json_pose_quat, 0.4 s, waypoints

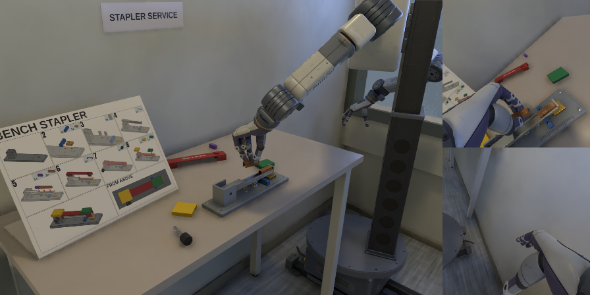R 100 -380 710, 0 0 -100, 97 26 0, 96, tips 15 -12 123, 21 106 124, 4 106 125, -13 107 122, -28 104 102. L 298 675 899, 2 -1 -100, -91 41 -2, 9, tips 15 -33 124, 24 -55 126, 7 -58 125, -10 -41 56, -22 -42 51. Base. Camera -40 1607 1339, 39 -84 -38, -91 -42 0
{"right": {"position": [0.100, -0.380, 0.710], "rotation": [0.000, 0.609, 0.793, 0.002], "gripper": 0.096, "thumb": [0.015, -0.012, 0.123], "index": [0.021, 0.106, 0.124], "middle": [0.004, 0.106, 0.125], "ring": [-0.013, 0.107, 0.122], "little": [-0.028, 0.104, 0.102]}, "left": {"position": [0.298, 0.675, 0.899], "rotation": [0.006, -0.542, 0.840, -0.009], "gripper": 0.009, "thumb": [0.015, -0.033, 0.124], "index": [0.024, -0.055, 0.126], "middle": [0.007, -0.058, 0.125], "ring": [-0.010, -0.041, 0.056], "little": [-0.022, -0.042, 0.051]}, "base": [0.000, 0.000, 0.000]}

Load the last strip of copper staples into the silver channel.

{"left": {"position": [0.288, 0.679, 0.885], "rotation": [0.006, -0.609, 0.793, -0.013], "gripper": 0.000, "thumb": [0.017, -0.043, 0.121], "index": [0.023, -0.048, 0.124], "middle": [0.006, -0.053, 0.123], "ring": [-0.010, -0.043, 0.055], "little": [-0.021, -0.042, 0.051]}}
